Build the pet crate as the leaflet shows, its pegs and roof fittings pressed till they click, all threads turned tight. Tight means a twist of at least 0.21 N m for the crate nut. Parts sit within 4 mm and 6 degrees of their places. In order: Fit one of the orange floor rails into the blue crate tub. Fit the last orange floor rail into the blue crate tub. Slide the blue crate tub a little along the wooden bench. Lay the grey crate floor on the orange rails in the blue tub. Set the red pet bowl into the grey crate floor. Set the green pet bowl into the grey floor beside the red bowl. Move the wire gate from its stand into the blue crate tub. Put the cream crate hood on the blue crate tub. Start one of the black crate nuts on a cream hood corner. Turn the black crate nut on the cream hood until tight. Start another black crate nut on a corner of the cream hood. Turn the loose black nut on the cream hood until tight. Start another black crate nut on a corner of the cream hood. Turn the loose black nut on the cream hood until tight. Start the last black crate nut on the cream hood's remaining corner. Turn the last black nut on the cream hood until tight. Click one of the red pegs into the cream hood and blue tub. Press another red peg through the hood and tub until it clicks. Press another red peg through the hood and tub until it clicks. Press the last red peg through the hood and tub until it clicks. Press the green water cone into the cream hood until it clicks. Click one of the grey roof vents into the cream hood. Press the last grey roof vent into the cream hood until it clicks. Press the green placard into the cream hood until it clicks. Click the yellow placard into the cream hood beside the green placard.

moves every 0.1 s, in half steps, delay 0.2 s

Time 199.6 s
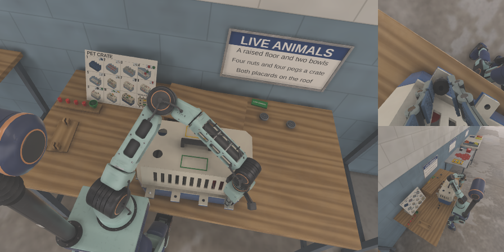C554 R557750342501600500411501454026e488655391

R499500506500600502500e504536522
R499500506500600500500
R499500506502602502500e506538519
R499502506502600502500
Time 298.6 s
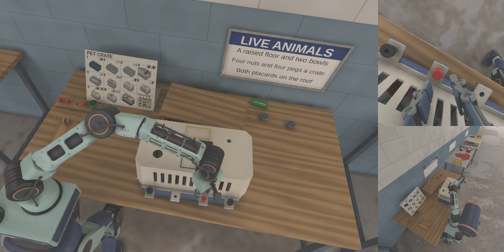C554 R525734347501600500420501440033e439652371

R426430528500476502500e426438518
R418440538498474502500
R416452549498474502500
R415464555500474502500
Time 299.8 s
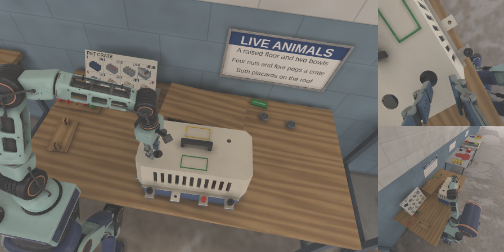C554 R473710380501600501465501406033e386619367

R424516573500476502500
R423518576500474502500
R423518576500474502503
R427520575500476500500
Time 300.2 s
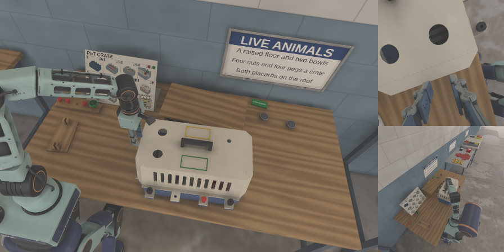C554 R455714397501600500483500401033e379616360

R426522573500476500500
R423524576502474502500
R423524576502474502500
R425524575500476502500
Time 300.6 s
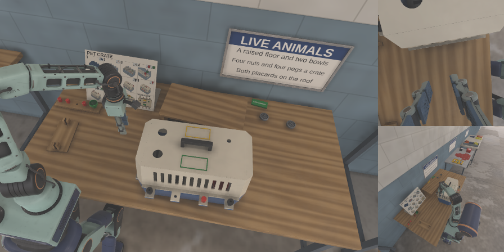C554 R438719413501600500502500400036e375616360

R427526575500476500500
R425528575502474500500
R424528573502474502500
R424530571500476502500
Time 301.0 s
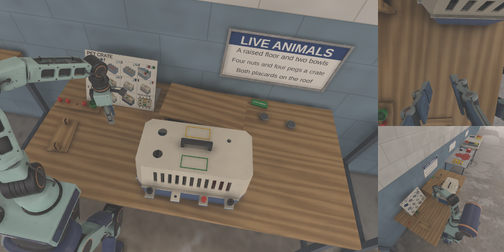C554 R422724430501600500522500402036e371618368

R424532570500476500500
R421534568502474500500e468522545
R421536566502474502500
R421536566500474502500
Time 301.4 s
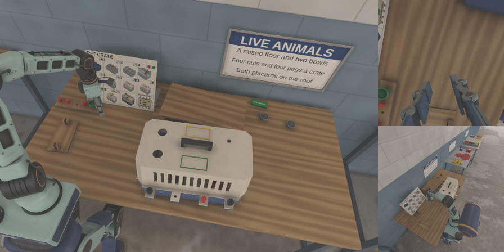C554 R405731445501600500540499408036e365622378

R423536566500476500500
R423536564502484500500
R421536564502492502500
R421536566
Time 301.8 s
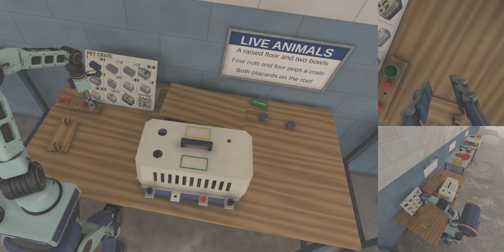C554 R387739460501600499556499417036e358629389

R421536566
R421536564
R421536566
R421536566
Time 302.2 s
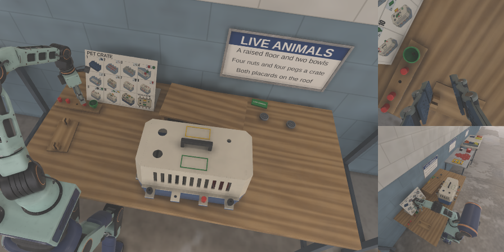C554 R370747474501600500558499418036e351639400

R423536564
R421536564
R425534563
R439528552
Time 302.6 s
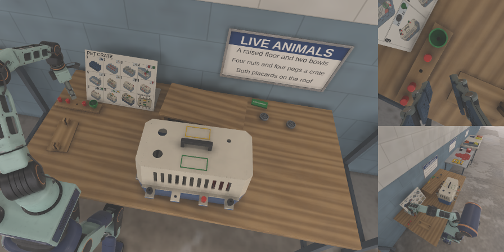C554 R352755489501600499558499418036e344653410

R453522540
R467514529
R479510520
R490504510
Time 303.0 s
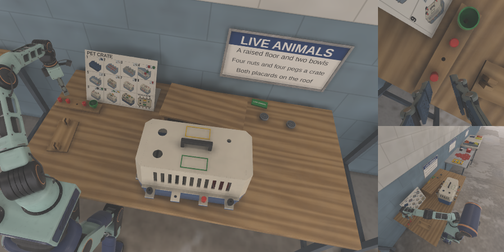C554 R339761499501600500558499418036e341665416

hold
R500498500502500500500
hold
R500504500
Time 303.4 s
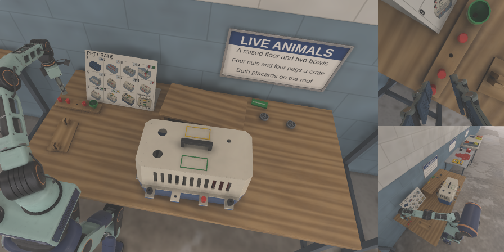C554 R337762501500600500558500418036e341667417

R500520500
R500538498e493516505
R497556496500500502500e491522508
R497564496e494526509
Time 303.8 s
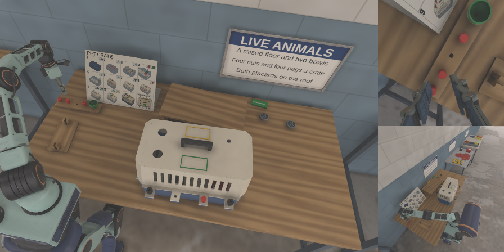C554 R337765501501600500558500418036e340669417

R498562498500498502500e496528511
R498552498
R500538500
R500528500
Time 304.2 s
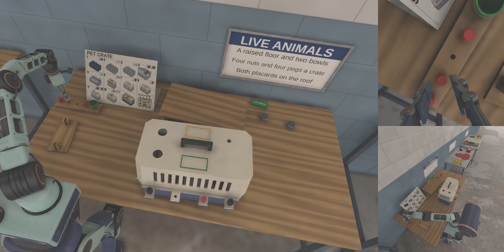C554 R336778500500600500558501419036e339674419

hold
R500504500
hold
hold
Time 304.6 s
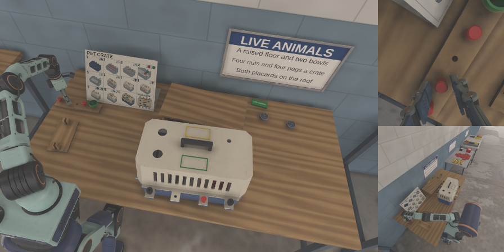C554 R336783500499600501558501419036e339676420

R500500500500500500474
hold
hold
hold
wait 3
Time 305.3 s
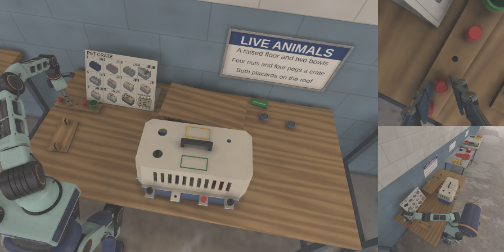C554 R336783500499600501558501419026e339676420

hold
hold
hold
hold
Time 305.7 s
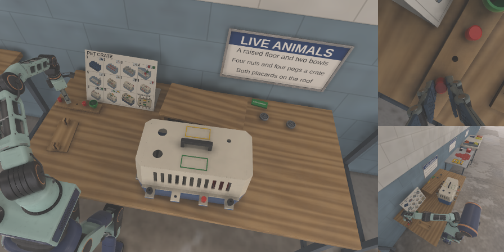C554 R336783500499600501558501419020e339676420

hold
R500478500
R502452498500502500500
R514432487500510500500
R530428476498518500500
